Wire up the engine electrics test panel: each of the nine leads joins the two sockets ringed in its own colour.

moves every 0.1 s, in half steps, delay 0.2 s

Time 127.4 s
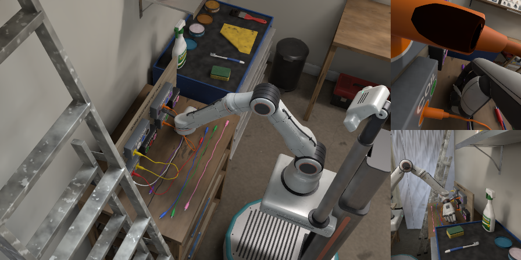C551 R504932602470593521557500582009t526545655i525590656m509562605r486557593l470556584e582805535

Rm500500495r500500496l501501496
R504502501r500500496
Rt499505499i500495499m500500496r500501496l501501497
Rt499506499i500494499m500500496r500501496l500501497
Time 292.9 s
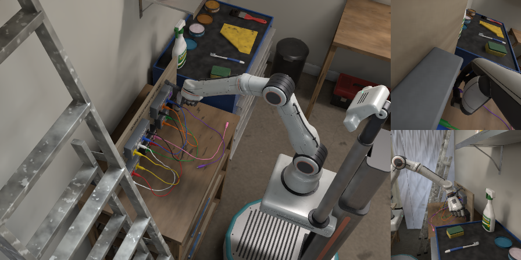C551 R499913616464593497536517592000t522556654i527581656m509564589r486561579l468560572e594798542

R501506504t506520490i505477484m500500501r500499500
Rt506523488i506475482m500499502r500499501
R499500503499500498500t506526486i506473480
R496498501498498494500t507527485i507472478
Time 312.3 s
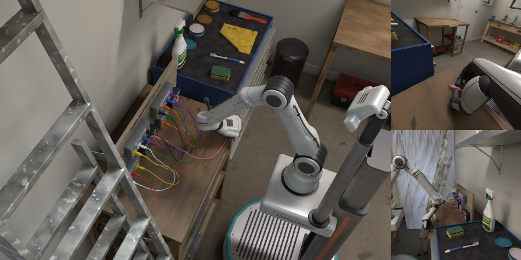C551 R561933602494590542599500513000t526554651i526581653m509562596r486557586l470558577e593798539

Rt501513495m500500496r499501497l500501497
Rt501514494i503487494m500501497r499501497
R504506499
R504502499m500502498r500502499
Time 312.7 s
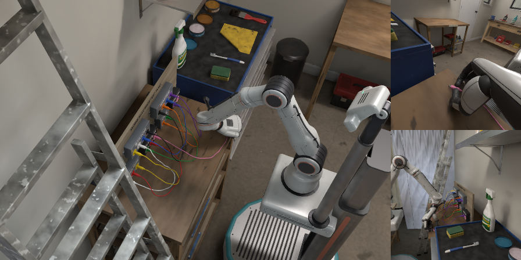C551 R561932602494590542599500513000t526554652i526580654m509562591r486558581l469559573e593798539

R506498498
R505492496
R504482492t502514494i501486493r499502499
R503474491t501510496i500490495l500501499
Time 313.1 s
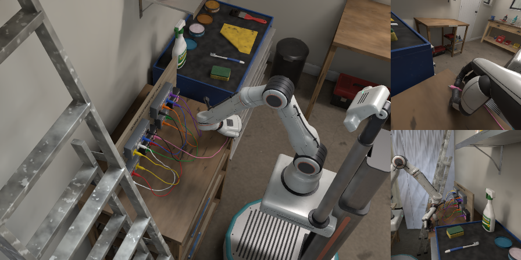C551 R561932602495591542599500513000t525554653i528580655m509564589r486560580l469559573e593797538

R503472491t501506498i499494497m500500499r499502498
R502476493t501505498i499495498r500501499
R501484496
R501490497
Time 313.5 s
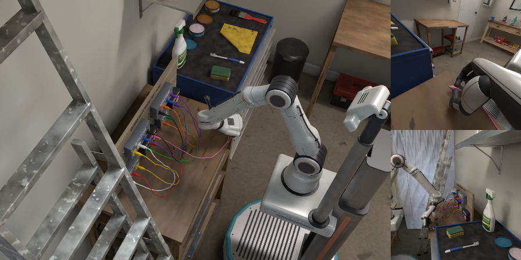C551 R562927600494590542599500513000t525554653i526580655m509564588r485562579l469560572e597795536

Rt501507497i501493497m500500501
hold
hold
R497494505499492503500
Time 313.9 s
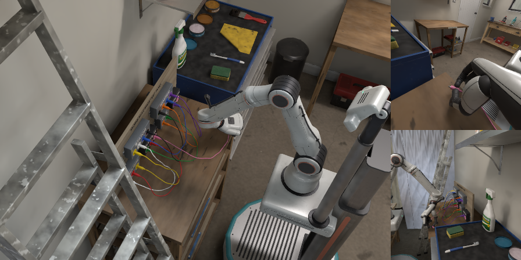C551 R562925600495591542599500513000t525554654i526580656m509564589r486562579l469560572e597794536

R492488509497484505500
R488482514496474508500t501508497l501499500
R483478518495466510500t501507497i501494497
R479474519493462511500t501508497i501493497
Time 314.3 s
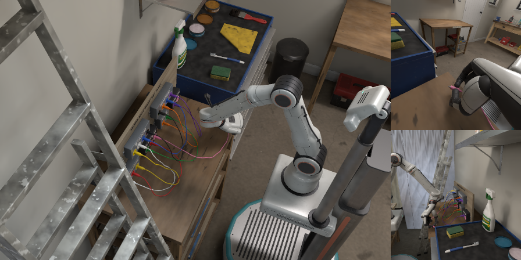C551 R559923602485591539596504528000t525554654i526580656m509564589r486562579l469560572e602792534

R477472522491460511500t502509496i502491496
R477472522491458511500t502511495i502490495
R475474522491458511500t502512494i502488494
R470476524490460509500t502514493i502487493
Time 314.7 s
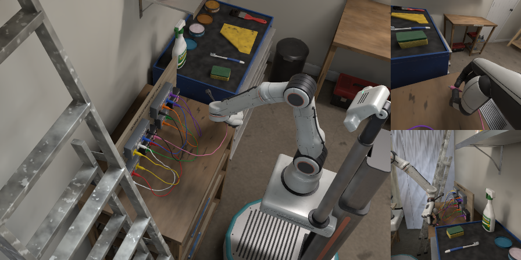C551 R552918606468591525582514555000t525554654i526580656m509564589r486562579l469559572e613787531

R460480525490460509500t503516492i503486492
R448484527488460508500
R439488527488460508500t503515492
R428490533488460508500
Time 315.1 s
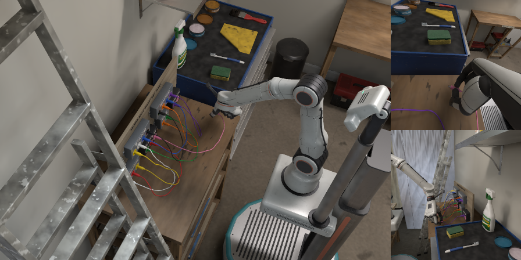C551 R544914610458591508564523573000t525554654i526580656m509564589r486562579l469559572e618785532

R420494533488462508500
R418498534491468505500
R422500533493478504500
R440502523497488503500
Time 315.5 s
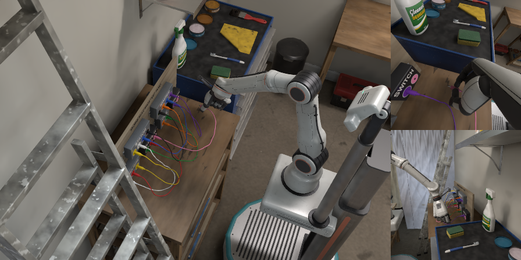C551 R527913616455589488541532586000t526554654i527580656m509564589r486562579l469559572e612789539

R459502515
R479500507
R490498503t502513493i502487492
R496498501t502509496i501491495m500500499
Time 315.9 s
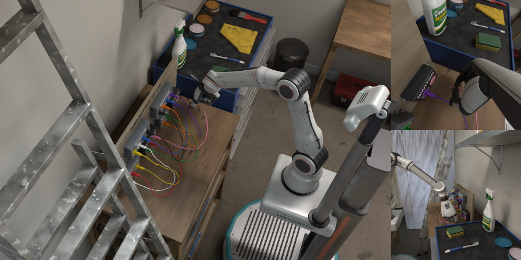C551 R517914620456588484536534587000t526554654i527580656m509564589r486562579l469559572e606793544

Rt501506497i500494497
hold
hold
Rm500500501
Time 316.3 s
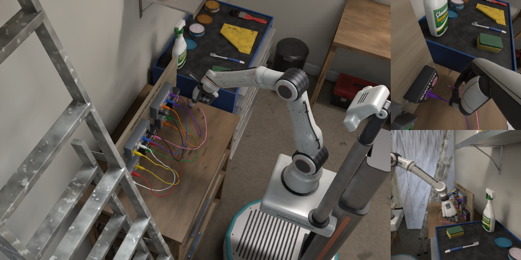C551 R516913620455588484536534587000t526554654i526580656m509564588r486562579l469559572e605793544

R498498501
R479494507497498499500
R461492510496496495500
R460494512t501508496i501493496
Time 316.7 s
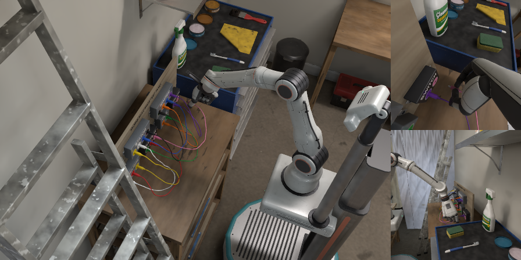C551 R513913621456588483535535587000t526554654i526580656m509564589r486562579l469559572e604794545

R468498510499498498500t502509496i502492496
R478498509t502511495i502490495
R483496507t502509495i502492495
R487498506t501507497i501494497
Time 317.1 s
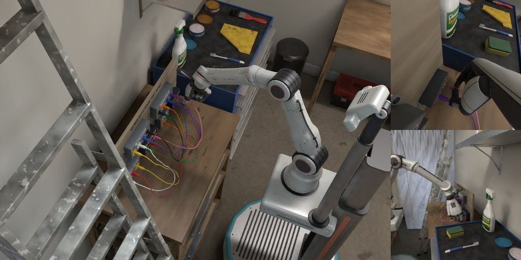C551 R506913623458589482535534587000t526554654i526580656m509564589r486562579l469559572e599797548

R491498505
R494498502
Rt502508496i501492496
Rt502510495i501491495
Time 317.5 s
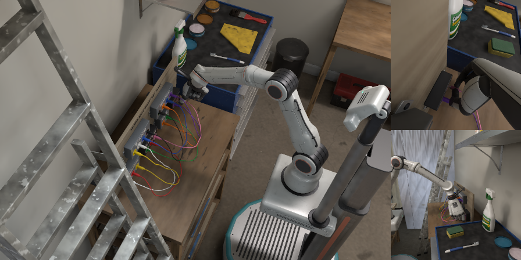C551 R505913624458589482535535587000t525554654i526580656m509564589r486562579l469559572e597799549

Rt503512494i502489494
Rt503517491i503485491r500499501l500500501
R498494501t505525485i505477485m500499501
R498492501t505528483i506475483
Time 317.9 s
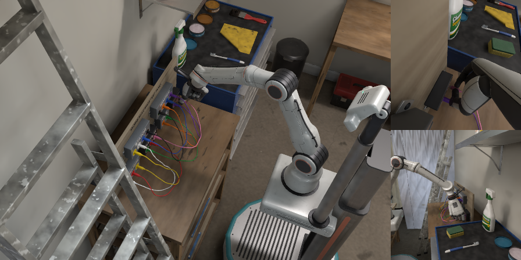C551 R504913624458589482535535587000t525554654i526580656m509564589r486561579l468559572e597799549

Rt505529483i506474482l501500500
R496494501m500501500
R496498501i506473482r500501499
R497502503t506528482
R497504503
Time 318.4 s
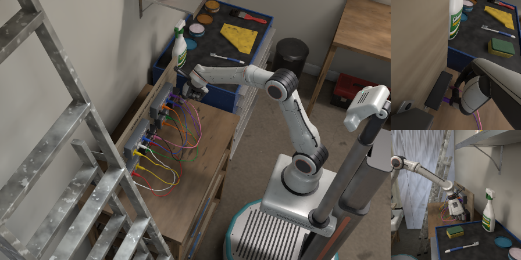C551 R504912624458589482535535587000t525555654i526580657m509564590r486561580l469559572e597799549

hold
R496500501499500498500
R494496502499502496500
R492496502499502496500
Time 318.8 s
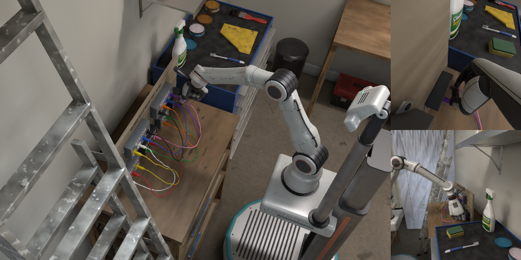C551 R504913624458589482535534587000t525555654i526580656m509564589r486561579l469559572e597799549

R490494503499502496500
R485494507
R481496508
hold
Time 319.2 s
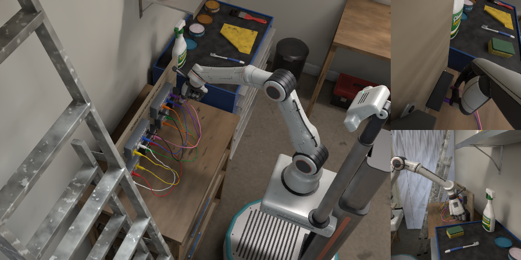C551 R503913625460590481537534586000t525555654i526580657m509564589r486561579l469559572e595800550

Rt505528483
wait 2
R494498502t503520489i504480488
R498498501t501506497i501494497
R502498499t500499500i500501500
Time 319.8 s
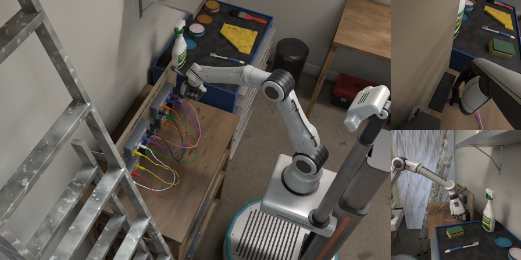C551 R503913625460590482537534586000t524555654i526580657m509564589r486561579l469559572e595801550

R504496499t500498500
R510492497t500498500i500502500
R518484497t500497500i499502500
R532478494t500494500i499506500m500499503r500499502l500499502
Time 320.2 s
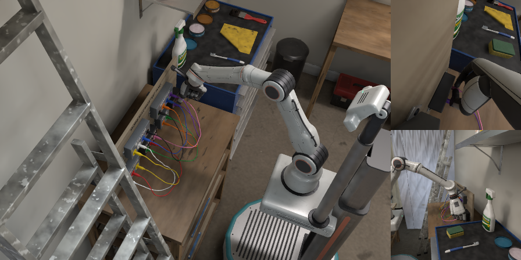C551 R503912625460590482537534586000t524553654i526581657m509564589r486561579l469559572e596800550

R545474490t500497500i499502500m500499508r500496505l501498505
R559474475t500495500i499504500m500499508r500495507l502496506
R567474460502498499500t500498500i500501500m500499506r500498508l501498507
R567474431504496499500t500495500i499505499m500500503
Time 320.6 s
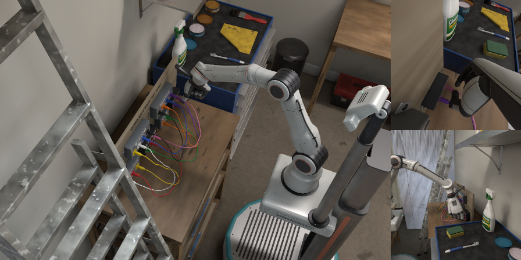C551 R510908623460590482537534586004t524549654i525586657m509563595r486559583l469558575e603794545

R561472408504494501500t500498500i500501499m500500503r500500503l500500505
R556472390504494501500t500494500i499506499m500500503r500500503
R554472385504492501500t500498500i500501500m500500503r500500503
R551474382506490500500t500493500i499506500m500500503r500500503l501500502
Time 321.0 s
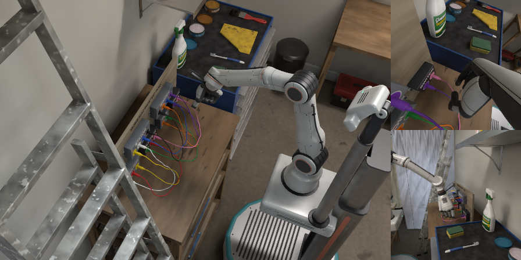C551 R525902604459590484534531589011t524544654i525590656m509563600r486557590l469556583e619785531

R547474381506490500500t500498500i500501500m500500503r500500503
R538478379507488502500t499493500i499506500m500500503
R526480381508486504500t500498500i500501500
R505488396509482503500t499495500i499505500m500499502
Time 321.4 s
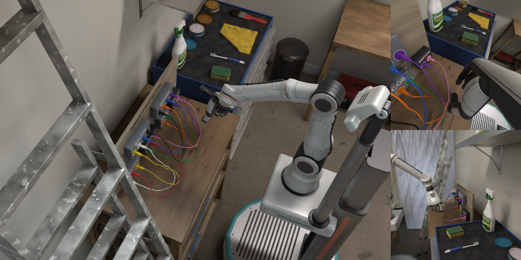C551 R535896579458590488527525593018t524539654i524595656m509562604r486557594l470556585e640782517

R487494416510482505500
R478500444508484504500
R479502467503488503500
R487502485
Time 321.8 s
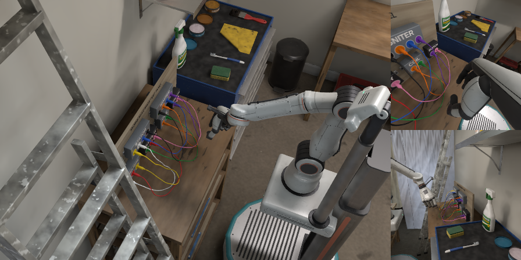C551 R535894562456590491517518597025t523534654i523599656m509562606r486557594l470556585e649783515

hold
R500498500
hold
hold
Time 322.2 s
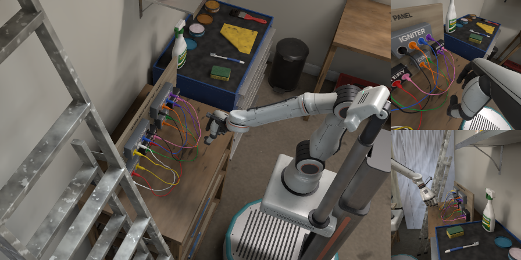C551 R532895559456589490513517598025t523534654i523600656m509561606r486557594l470556585e649783515

hold
hold
R501500502
hold
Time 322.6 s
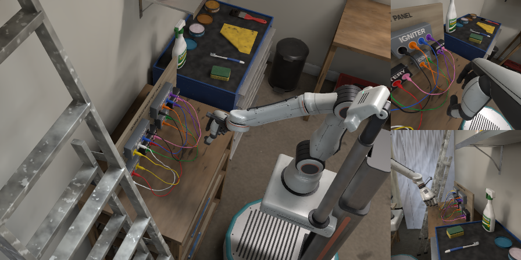C551 R532895559456589490513518598025t523534654i523600656m509561606r486557594l470556585e649783515

R500500500
hold
hold
hold
